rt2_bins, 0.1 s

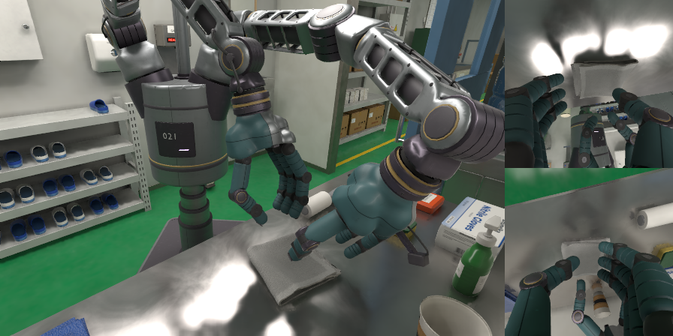R 607 384 117, 13 22 -97, -56 82 11, 41, tips 0 -36 232, 37 34 235, 0 34 234, -37 34 235. L 686 495 85, -35 -38 -85, 59 -80 12, 110, tips 0 70 232, 37 -68 234, 0 -68 234, -37 -68 234. Camera 1198 378 493, -91 -7 -42, -8 100 1

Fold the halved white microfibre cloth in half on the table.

0 119 136 129 125 125 128 166 128 124 128 128 132 128 128 133 128 128 132 128 128 129 128 125 128 127 116 128 128 128 128 128 128 128 128 128 128 128 128
